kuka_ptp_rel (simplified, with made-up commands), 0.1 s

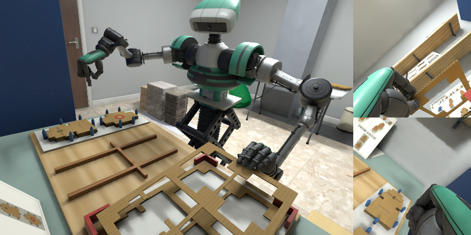R joints 82 39 -58 92 50 -74 41, 648 -137 1064, 17 9 -98, 98 10 18, 0, tips 21 44 80, 17 48 124, 6 44 75, -10 40 67, -22 39 60. L joints 38 82 -79 89 85 85 -9, 499 466 967, 100 -4 1, 2 7 -100, 0, tips 15 -39 124, 21 -52 125, 5 -52 124, -13 -50 121, -27 -52 109. Torso joints 245. Base. Camera 944 633 1279, -66 -63 -41, -71 70 8

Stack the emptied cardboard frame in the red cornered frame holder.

L: PTP_REL {A1 0.07, A2 1.61, A3 0.07, A4 1.68, A5 0.56, A6 -3.46, A7 0.50}
